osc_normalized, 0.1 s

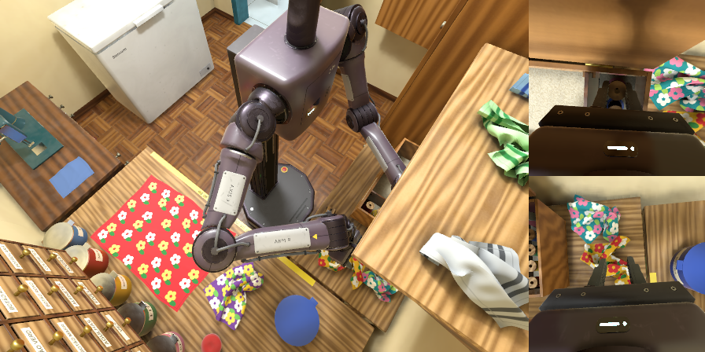R 488 -257 1014, 50 0 -87, 0 -100 0, 37. L 639 -16 936, 38 0 -92, 0 -100 0, 27. Base. Camera 341 -485 1879, -28 31 -91, 79 62 -4

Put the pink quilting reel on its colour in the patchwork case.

[0.000, 0.000, 0.000, 0.000, 0.000, 0.000, 0.33, 0.002, -0.002, -0.014, 0.000, 0.000, 0.000, 0.58, 0.000, 0.000, 0.000]
